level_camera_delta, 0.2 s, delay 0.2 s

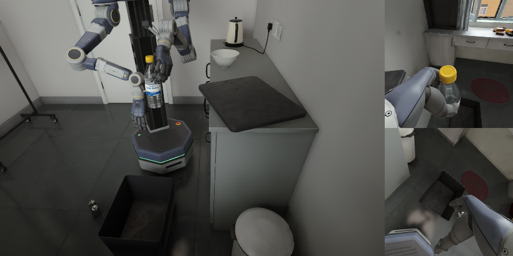R -291 656 991, 4 93 37, -10 37 -92, 96, tips 15 -12 123, 21 106 124, 4 106 125, -13 107 122, -28 104 102. L -189 343 852, -53 81 -25, -42 0 91, 55, tips 15 -15 124, 21 -84 125, 4 -85 125, -13 -80 122, -28 -83 109. Camera 1353, -2 59 81, 100 4 0

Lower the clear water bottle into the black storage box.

R500539501500500500500 L501537501500500500485t501480496i499511500m500506499r501503499l500500500
